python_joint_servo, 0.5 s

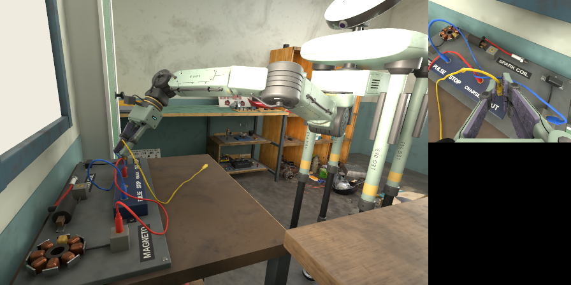R joints -15 110 98 81 109 82 -87, 903 -202 102, 61 21 -76, 32 -95 0, 10. Torso joints 618. Base. Camera 1020 451 310, -53 -80 -27, -84 54 5
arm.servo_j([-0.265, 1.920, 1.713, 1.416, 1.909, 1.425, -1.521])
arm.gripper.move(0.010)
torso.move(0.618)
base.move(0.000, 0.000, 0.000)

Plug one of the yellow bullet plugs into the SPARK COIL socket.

arm.servo_j([-0.248, 1.918, 1.608, 1.232, 1.906, 1.465, -1.329])
arm.gripper.move(0.000)
